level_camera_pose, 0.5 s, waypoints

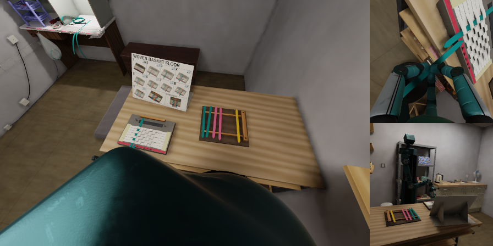R -317 721 186, 11 87 49, 94 -25 23, 8, tips 0 -15 152, 5 3 148, -13 8 152. Base. Head 44 58. Camera 766, 0 85 53, 100 0 0
R421680297511587549594475523008t500500500i500500500m500500500 B500500500 E500500

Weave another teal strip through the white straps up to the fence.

R423681306511586550594475523000t500505498i501500500m507496496
